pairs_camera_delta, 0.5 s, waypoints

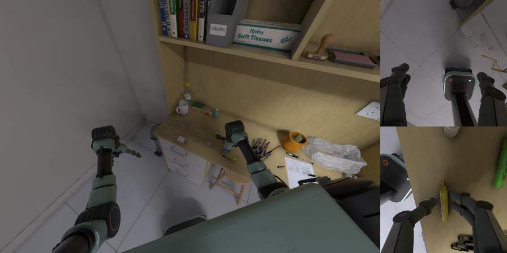R 224 164 797, 3 66 75, 49 -66 57, 25, tips 0 -21 146, 12 21 147, -12 21 147. L -366 187 720, 0 65 76, 96 -21 18, 126, tips 0 75 145, 12 -74 147, -12 -74 147. Camera 1512, 0 -65 -76

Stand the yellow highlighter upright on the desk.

R: position x=+0 y=+16 z=+19 grip=-1 thumb thumb_x=+0 thumb_y=+0 thumb_z=+0 index index_x=+0 index_y=+0 index_z=+0 middle middle_x=+0 middle_y=+0 middle_z=+0 | L: position x=+0 y=+0 z=+0 rotation rx=+0.1 ry=+0.0 rz=+0.0
